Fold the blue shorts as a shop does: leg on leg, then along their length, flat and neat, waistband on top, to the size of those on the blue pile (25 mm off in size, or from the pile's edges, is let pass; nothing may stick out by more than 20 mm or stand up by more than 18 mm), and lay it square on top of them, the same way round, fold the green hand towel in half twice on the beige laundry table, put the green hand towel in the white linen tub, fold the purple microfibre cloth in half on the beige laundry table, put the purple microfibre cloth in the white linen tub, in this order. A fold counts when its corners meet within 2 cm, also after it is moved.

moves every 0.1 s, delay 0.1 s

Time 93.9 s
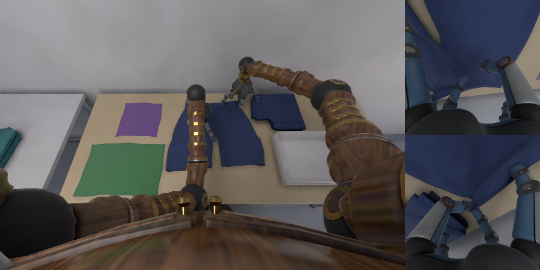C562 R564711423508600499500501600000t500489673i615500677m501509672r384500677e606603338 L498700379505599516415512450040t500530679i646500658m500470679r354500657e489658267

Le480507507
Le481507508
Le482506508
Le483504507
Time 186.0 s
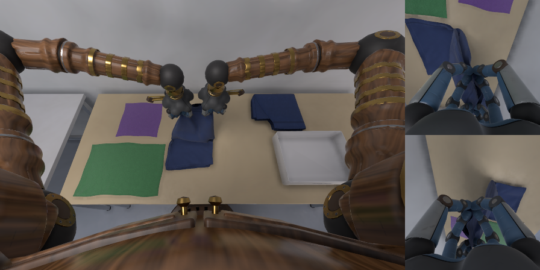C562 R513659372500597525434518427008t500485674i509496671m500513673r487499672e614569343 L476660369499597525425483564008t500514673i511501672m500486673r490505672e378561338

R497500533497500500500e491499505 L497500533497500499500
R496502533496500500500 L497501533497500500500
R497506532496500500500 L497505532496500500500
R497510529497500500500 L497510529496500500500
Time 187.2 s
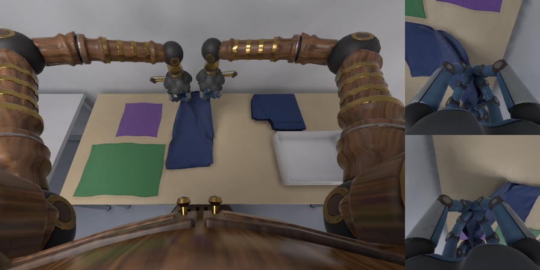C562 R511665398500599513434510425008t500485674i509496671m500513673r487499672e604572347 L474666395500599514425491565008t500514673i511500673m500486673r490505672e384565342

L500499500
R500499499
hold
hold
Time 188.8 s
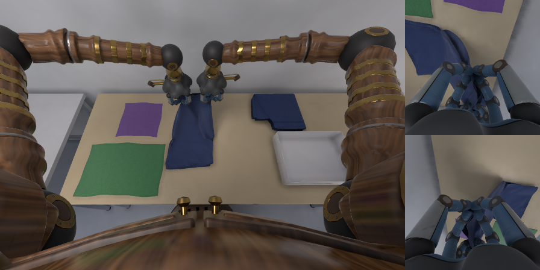C562 R512660388500598518434513426008t500485674i509496671m500513673r487499672e609568345 L474660385500598518425488564008t500514673i511500673m500486673r490505672e381560340

R503494467503500500500 L503495468503500500500
R504495465504500500500 L504495465504500500500
R504497463505499500500 L504497462505500500500
R504499462505500500500 L504499462505500501500
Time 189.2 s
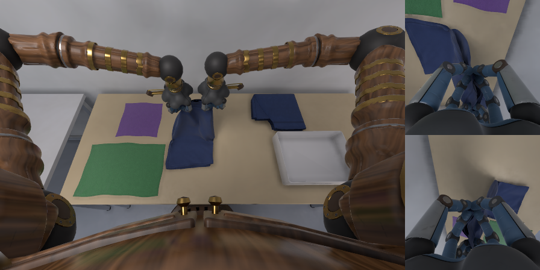C562 R513658375500597524434518427008t500485674i509496671m500513673r487499672e614566343 L476658372500597524424484564008t500514673i511501672m500486673r490505672e378558338

R504501461505500500500 L504501462505500501500e504503503
R503508462506500500500 L504508462506500500500e507509505
R503515462506500500500e495513501 L504516462507500500500e509519506
R503520464506500500500 L504520464506500500500
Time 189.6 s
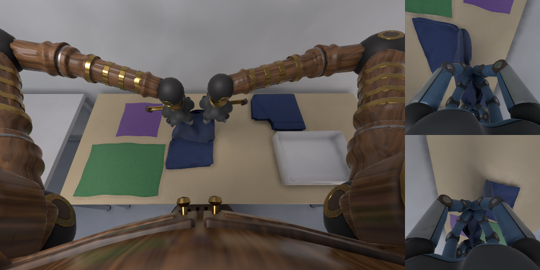C562 R514659359499595533434524429008t500485674i509496671m500513673r487499672e615569342 L477659356500594533424478562008t500514673i511501672m500486673r490505672e378560339

R503522466506500500500 L504522466505500500500
R503526468504500499500 L503526467504500501500
R503527470503500499500 L503527469503500501500
R503527471 L503528472
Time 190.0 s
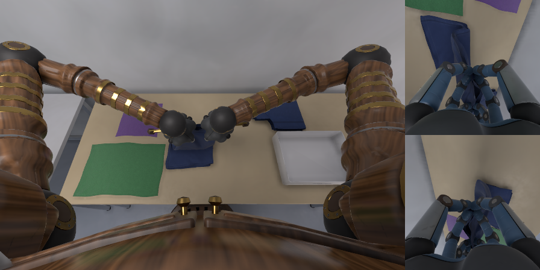C562 R515669344500591541434530431008t500485674i509496671m500513673r487499672e612579343 L478669341500591541424473560008t500514673i511500672m500486673r490505672e384573341

R503527472 L503528473
R503527475 L503527474
R502528477 L502527476
R502528479 L502528480
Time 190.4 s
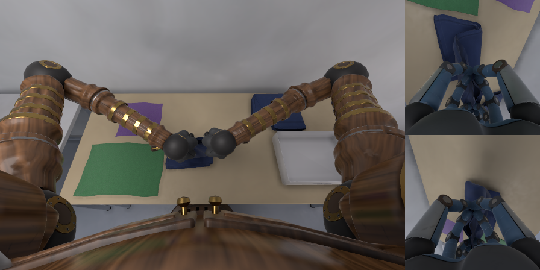C562 R516681333500591542434531432008t500485674i509496671m500513673r487499672e609591342 L479682330500591542424472559008t500514673i511500672m500486673r490505672e390587342

R502527481 L502528482
R501526484 L501526484
R501525487 L500525487
R501523489 L500523489
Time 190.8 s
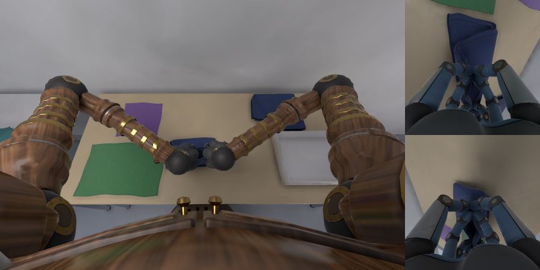C562 R517694325500591542434531432008t500485674i509496671m500513673r487499672e606601340 L480694322499591542424472559008t500514673i511500672m500486673r490505672e394599340

R501522490 L501521491
R501519492 L501519492e506510498
R500516494 L500516494
R500509496 L501509497
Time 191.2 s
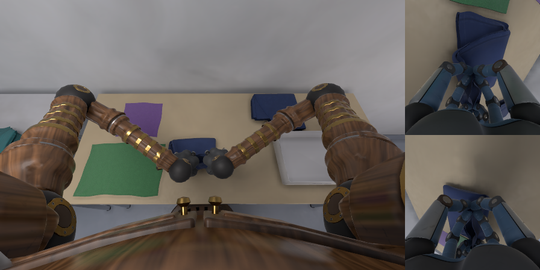C562 R517704321500591542434532432008t500485674i509496671m500513673r487499672e604607337 L480704318499591542425472559008t500514673i511500672m500486673r490505672e397605338

hold
hold
L499499499
hold
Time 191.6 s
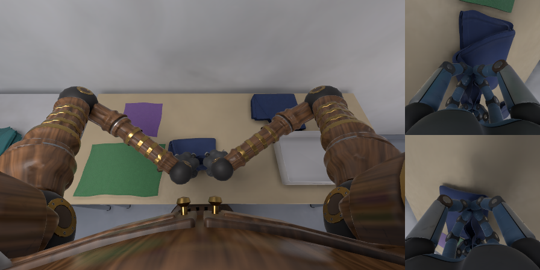C562 R517706320500591542434531432008t500485674i509496671m500513673r487499672e603609337 L480707318499591542424472559008t500514673i511500672m500486673r490505672e397607338

hold
L500499499501500500500
L500499498
R501501495 L500501494
R502502490 L500502491
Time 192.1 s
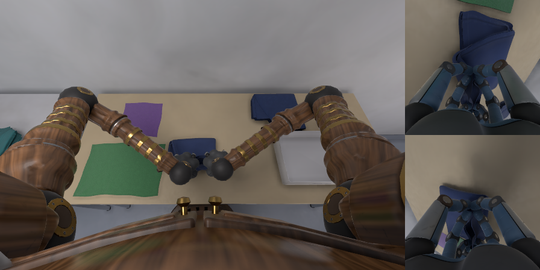C562 R517706320500591542434531432008t500485674i509496671m500513673r487499672e603609337 L480707318499591542425472559008t500514673i511500672m500486673r490505672e397607338

R502503487 L500503487
R503504485 L500504485
R503506485 L500506484
R503507485 L500507485
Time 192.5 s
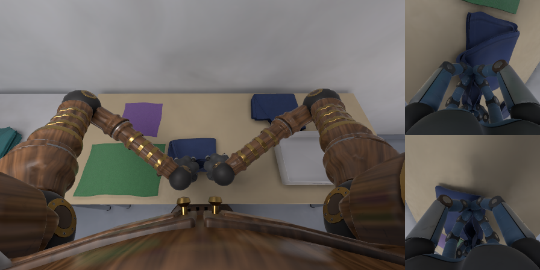C562 R518707315500591542434531432008t500485674i509496671m500513673r487499672e603611336 L480708313499591542424472559008t500514673i511500672m500486673r490505672e399610337

R503508485 L500508486
R503509487 L500509487
R503509490e505511491 L500508489
R501507492e511515485 L499507491
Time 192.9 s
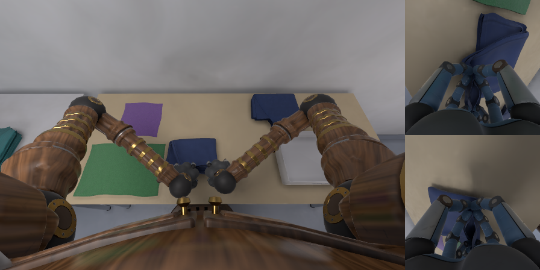C562 R519711309500591542434531432008t500485674i509496671m500513673r487499672e602616334 L480712307499591542424472559008t500514673i511500672m500486673r490505672e401615335

R501503494e509510489
L500501498
hold
hold
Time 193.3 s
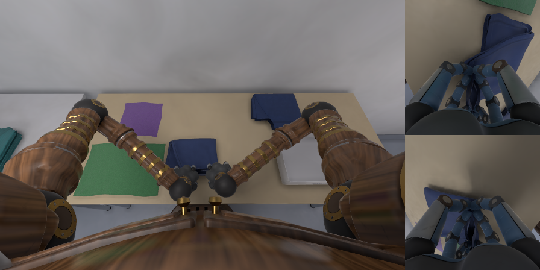C562 R520713308500591542434531432008t500485674i509496671m500513673r487499672e604620330 L480714305499591542425472559008t500514673i511500672m500486673r490505672e402617334

hold
R500500498498500500500t500518488 L500499499498500500500m500529479r526496480
R500500498496500500500t500511493i486504490m500482488r518501488 L500500498496500500500t500490494i482500488m500520487r517496488
R500500499496500500500t500497501i505504502m500501500r499501500 L500501498496500500500t500504501i502500500m500500499r497496500
R500501498495500500500t500489505i516504508m500512506r487501506 L500501499495500499500t500511505i514499506m500489505r485496506
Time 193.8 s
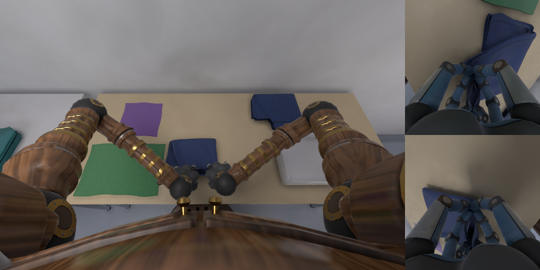C562 R520713307500592539434529431008t500485674i509496671m500513673r487499672e605619330 L480714305499592540425474560009t500515673i511501673m500486673r490505672e401617334

R500501498495500500500t500483505i523504508m499520506r480501506 L500500499495500499500t500518506i522499506m500481505r477496507
R500500499495500500500t500490504i516502506m499515506r485501506 L500500498495500500500t500510504i515499505m500485505r482496506
R500500499495500500500t500492501i511500502m500511502r489500502 L500500498495500500500t500508501i511500502m500489502r482497503
R500501498495500500500t500498500i503500500m500502500r497500500 L500501499494500500500t500502500i503500500m500497500
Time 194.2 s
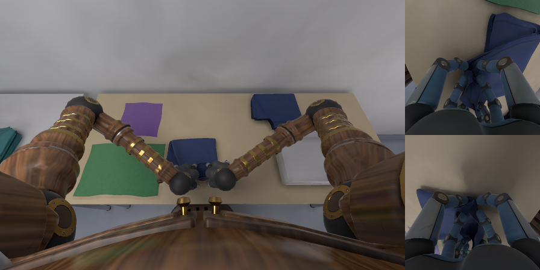C562 R520714307500595532434524429039t500470679i529500679m500529679r471500679e607617330 L480714304500594533424478562040t500530679i529500679m500471679r471501679e398614334

R500501498495500500500t500494499i506500499m500506499r494500499 L500501499494500500500t500507500i506500500m500495500r486499501
R500500498494500500500t500498500i502500500m500501500r499500500 L500500498495500500500t500503500i503500500m500498500r493499501
R500500498495500500500t500494500i506500500m500506500r494500500 L500500498495500500500t500506500i507500500m500494500r492500500
R500501499495500500500t500497500i503500500m500503500r497500500 L500501498495500500500t500503500i504500500m500497500r497500499
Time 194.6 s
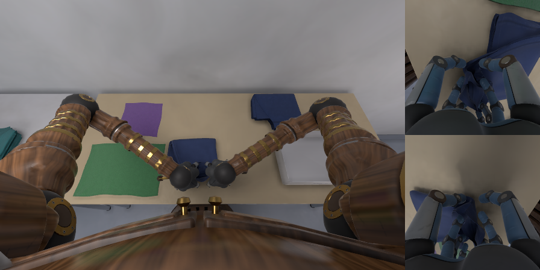C562 R520714306500597524434518427050t500465679i535500679m500535679r465500678e609615330 L480715303500597525424483563051t500536679i535500679m500465679r456499680e396612335

R500501499495500500500t500494500i506500500m500507500r494500500 L500501498495500499500t500505500i506500500m500494500r496501499
R500500498496500500500m500505500 L500500498496500499500r498501499
R501500495496500500500 L500500496496500500500r499501499
R501501492495500500500t500498500i502500500m500502500r498500500 L501501493496500500500t500502500m500498500
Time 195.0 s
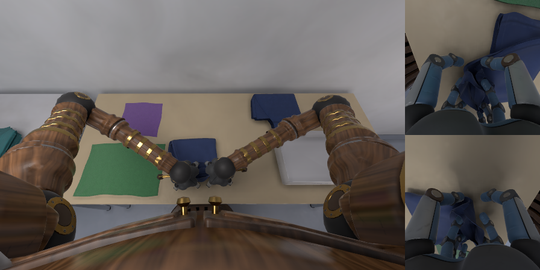C562 R520715305500598518434513426061t500459679i540500679m500541679r460500679e611613331 L480715303500598518424488564062t500541679i541500679m500459679r452499679e394610335

R501501490495500500500t500499500r498500500 L501501490495500500500i501500500r502500500
R501500488495500500500i501500500 L501501488495500500500
R501500486495500500500 L501501486495500500500r503500501
R501501485495500500500 L501501485495500500500r503500500
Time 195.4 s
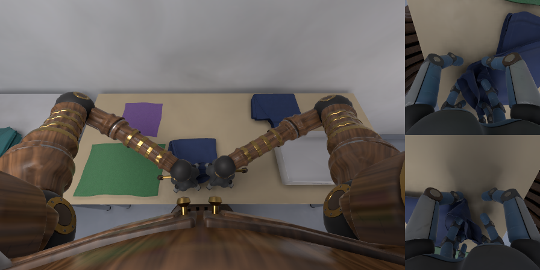C562 R520715301500599510434507425065t500458679i542500679m500542679r458500679e612612330 L480716299500599511424493565065t500543679i542500679m500458679r453500679e394610335

R501501485495500499500 L501501485495500500500r503500500
R501501486496500499500 L501501485496500500500
R501500486497500500500 L501501486496500500500r502500500
R502500487497500500500 L501500487497500500500
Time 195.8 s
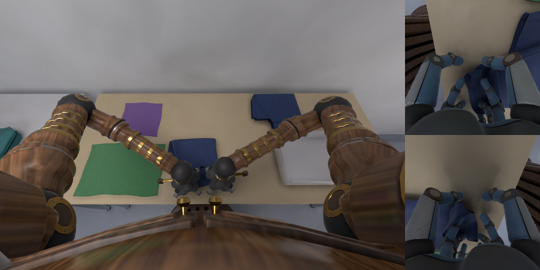C562 R521716295500600503434503425065t500458679i542500679m500542679r457500679e612614330 L481717292500600504424497565065t500543679i543500679m500458679r456500679e394612334

R501500489498500500500 L501500489498500500500
R501500491498500500500 L501500490
R500500494 L501500494499500500500
hold
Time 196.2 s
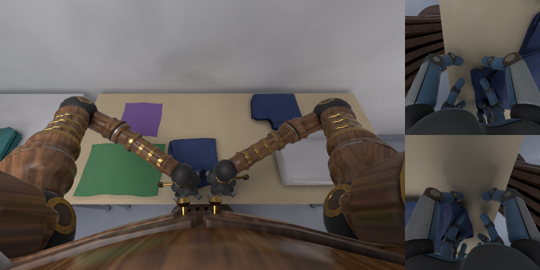C562 R521716290500600500434500425065t500458679i542500679m500542679r457500679e612615329 L481717287500600501424499565065t500543679i543500679m500458679r457500679e395613333

hold
hold
hold
R501489500 L498488500
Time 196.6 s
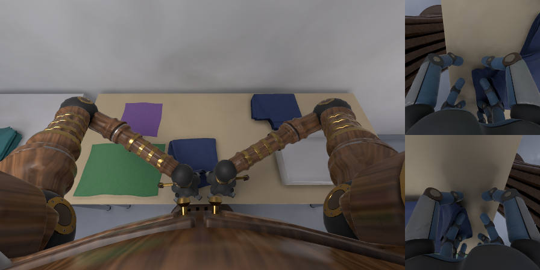C562 R521716289500600499434499425065t500458679i542500679m500542679r457500679e612615329 L481717287500600500424500565065t500543679i543500679m500458679r457500679e395614333

R502479501 L497477500
R504475501 L496473501
R505476502 L494475502
R507477504 L491477504
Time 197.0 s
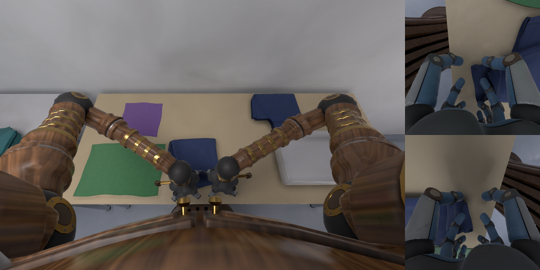C562 R523707290500600499434499425065t500458679i542500679m500542679r457500679e614611330 L480707288500600500424500565065t500543679i543500679m500458679r457500679e393609335

R509479505 L488479506
R513481507 L484480507
R516482510 L480482509
R519483512 L475484511
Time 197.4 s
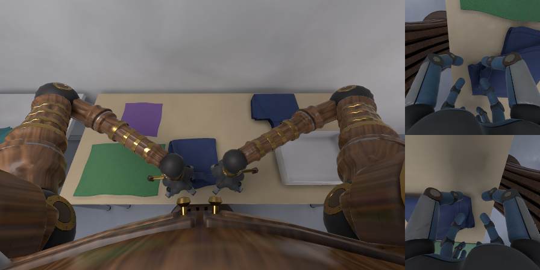C562 R527698293500600499434499425065t500458679i542500679m500542679r457500679e619602331 L474698291500600500424500565065t500543679i543500679m500458679r457500679e386600335

R522485513 L472485512
R524488514 L471488513
R526491515e528469487 L470491513
R525493515 L469495513
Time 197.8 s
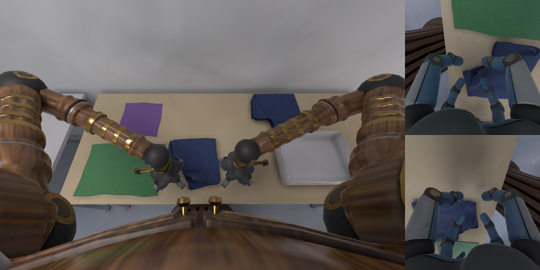C562 R538692300500600499434499425065t500458679i542500679m500542679r457500679e630589328 L462693297500600500424500565065t500543679i543500679m500458679r457500679e373586332

R522495514 L472497512
R514497509 L483498507
hold
hold
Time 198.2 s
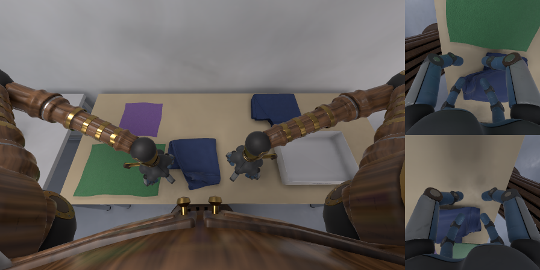C562 R546691305500600499434499425065t500458679i542500679m500542679r457500679e639579323 L452691302500600500424500565066t500543679i543500679m500458679r457500679e363574326

hold
Li501500500m500499500r499500500
Lt500510503i515500504m500490503r486500504
Lt500527505i547500505m500469505r452500505
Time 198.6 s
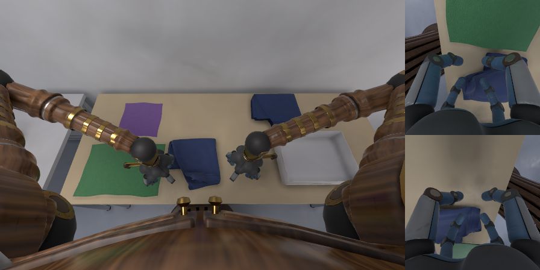C562 R546691305500600499434499425065t500458679i542500679m500542679r457500679e639579323 L452691302500600500424500565067t500543679i543500679m500457679r457500679e363574326

Lt500549503i577500493m500449502r423500493
Lt500554497i581500477m500446496r419500477
Lt500535495i555500475m500463494r445500475
Lt500518496
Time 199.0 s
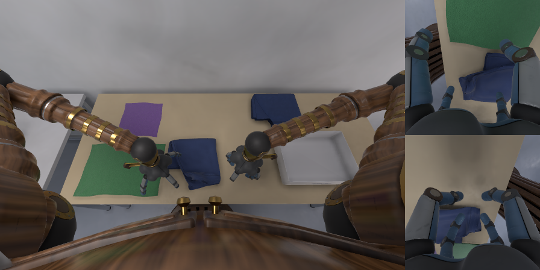C562 R545691305500600499434499425065t500458679i542500679m500542679r457500679e639579323 L452691302500600500424500565179t500600682i629500671m500401682r372500671e363574326

Lt500507498i510500491r489500491
hold
Lt500500499
Ri501500500m500501500 Lt500499500
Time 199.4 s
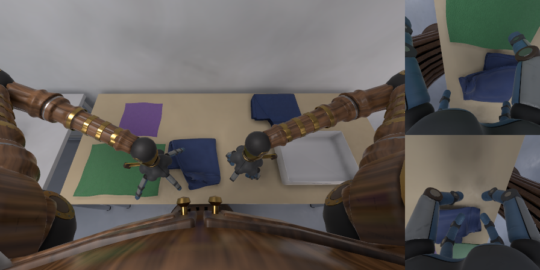C562 R545691305500600499434499425065t500458679i542500679m500542679r457500679e639579323 L452691302500600500424500565195t500611679i645500658m500391679r354500658e363574326

Rt500490503i515500504m500510503r486500504
Rt500473505i548500505m500531505r452500505
Rt500451504i577500493m500551503r423500493
Rt500446497i581500477m500553497r419500477
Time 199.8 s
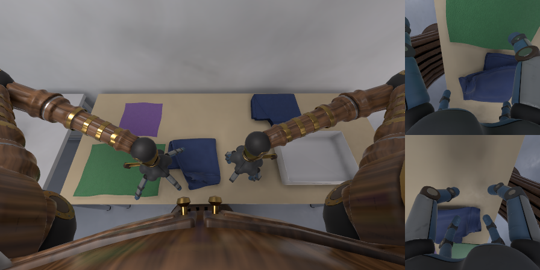C562 R545691305500600499434499425106t500437684i574500685m500563684r426500685e639579323 L452691302500600500424500565195t500610679i645500657m500391679r354500657e363574326

Rt500465495i555500475m500537494r445500475
Rt500481495r473500483
Ri510500491r489500491
hold
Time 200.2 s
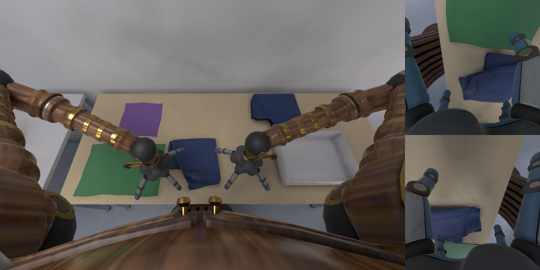C562 R545691305500600499434499425195t500391680i642500661m500608679r357500660e639579323 L452691302500600500424500565195t500610679i646500657m500391679r354500657e363574326

Rt500500499r498500498
Rt500504500m500498500 L500500499500501500500t500497500m500502500
R501499500500499500500t500507502i499500501m500493503r501500501 L501500499501503500500t500495501i500500501m500507502r501500501
R501499502t500503500i501500500m500498500r499500500 L503500499501504500500t500498500m500502500r500501500
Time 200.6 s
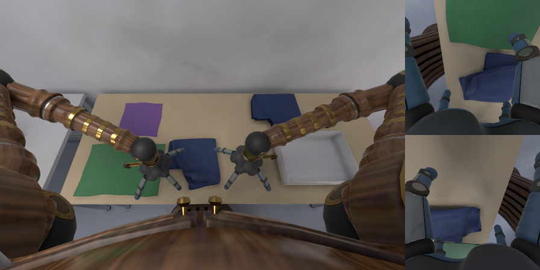C562 R546691305500600499434499425195t500392679i645500657m500608679r354500657e639579323 L452692302500600500425500566195t500608679i646500657m500392679r354500657e363574327

R501499504501499500500t500503501i500500501m500495501r500500501 L504499499501505500500t500499501m500503501
R502499504501498500500t500512503i495500505m500482504r505500505 L505499499501505500500t500490502i497500503m500514503r504500504
R503499504500498500500t500503499i499500500m500499499r501500500 L505500498502505500500t500499499i500501500m500501499r500499500
R502499504500498500500t500500498m500502498r499500499 L505500498502506499500t500498498i501500499m500500498
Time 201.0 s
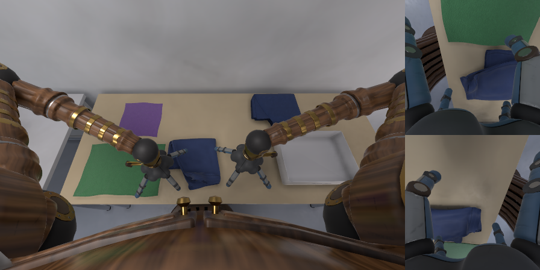C562 R546690306500600499436500423174t500401682i644500660m500596682r357500660e639577323 L454691302500600502430499572179t500601681i645500659m500402681r355500659e366574329

R502498505500498500500t500498498m500505497r497500497 L505500498501506499500t500500499m500498498
R502498505500498500500t500502499m500500498 L505500499501506500500t500496500m500503499r498500498
R502498505500498500500t500505500m500498499 L505500499502506500500t500495500i501500499m500504500
R503498505500498500500t500506500m500496500 L505500498502506500500t500495500m500504500
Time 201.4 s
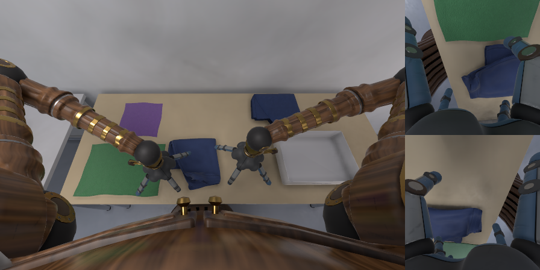C562 R547690309500600499439500421178t500401679i641500662m500599679r354500657e639574323 L456692302501600504437497578178t500600679i645500659m500402679r357500661e369575331

R503498505500498500500t500504500m500495500 L506500498502506500500m500505500
R502499506500498500500m500495500 L506500498502507500500t500496500
R503499506500498500500t500501500m500496500 L506500498501507500500t500498500m500505500
R503498506500497500500t500504500m500495500 L506500499501507500500t500496500m500505500
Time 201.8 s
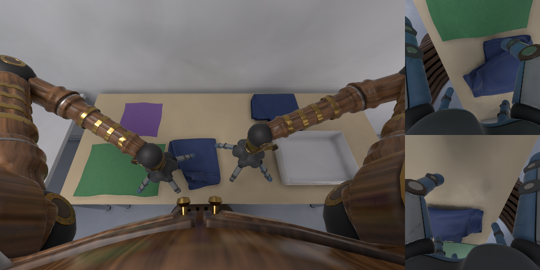C562 R548689312500600499441499419168t500406679i640500662m500594679r354500657e639570324 L459692301501600507445495584167t500594679i644500659m500407679r357500661e373576334

R503498507501497500500t500503500m500495500 L507500499502507500500m500505500
R503498507501497500500t500505500m500495500 L507500499502507500500t500495500m500505500
R503498506500498500500t500502500m500495500 L507500498502507500500t500492500m500505500
R503498507500498500500t500505500m500495500 L507500498502507500500t500495500m500505500
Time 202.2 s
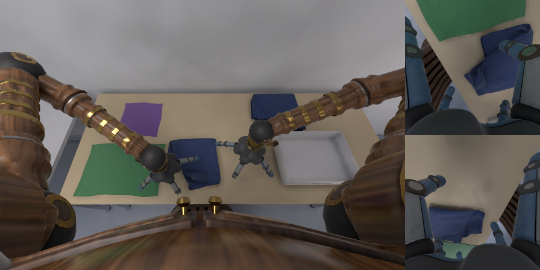C562 R550689315500600500445500417157t500411679i640500662m500588679r354500657e639567324 L462692301502600509455493589156t500589679i644500659m500413679r357500661e378576337

R503498508500497500500t500504500m500495500 L508501498502507500500t500494500m500505500
R503498507500497500500t500505500m500495500 L508501499502507500500t500497500m500505500
R503498507500497500500t500504500m500495500 L508500499502507499500t500494500m500505500
R503498508500497500500t500504500m500495500 L508500499502507499500t500497500i500500499m500510500r498500498
